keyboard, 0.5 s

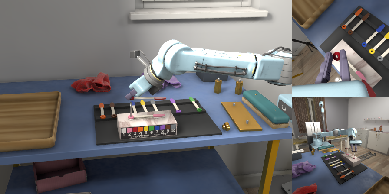R -36 406 938, -64 71 29, 42 1 91, 19. Camera 547, 0 41 91, 100 -1 0

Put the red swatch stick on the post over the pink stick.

> d1 f19 s1 x6
